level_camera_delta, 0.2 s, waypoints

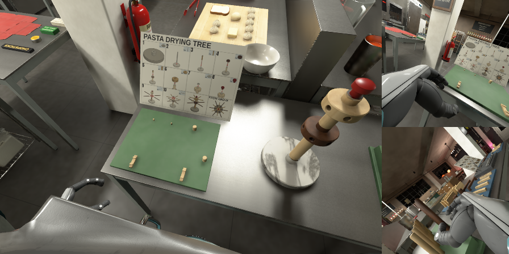R 684 518 59, -15 1 99, 99 0 15, 13, tips 18 27 106, 17 67 108, 6 44 74. L -269 576 170, 76 50 42, 49 -1 -87, 54, tips 15 -12 124, 21 -81 125, 4 -81 125. Base. Camera 644, 0 81 59, 100 0 0

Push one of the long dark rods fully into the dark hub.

R500505500500499500501t499499500i500500500m500500500 L500506500501500500500t500500500m500500500 B500500500
